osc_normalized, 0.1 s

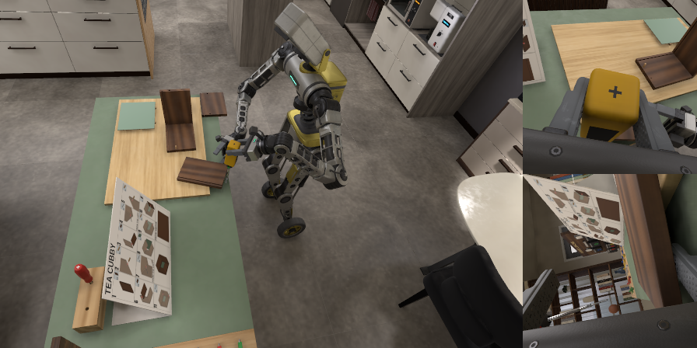R 504 152 928, 73 68 -7, -5 -5 -100, 109. L 482 320 1178, 73 -50 -47, -57 -82 0, 42. Base. Camera 709 1097 2019, -27 -58 -77, -95 30 11

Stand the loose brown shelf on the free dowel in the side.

[0.000, 0.000, 0.000, 0.000, 0.000, 0.000, -1.00, 0.000, 0.000, 0.000, 0.000, 0.000, 0.000, 0.42, 0.000, 0.000, 0.000]
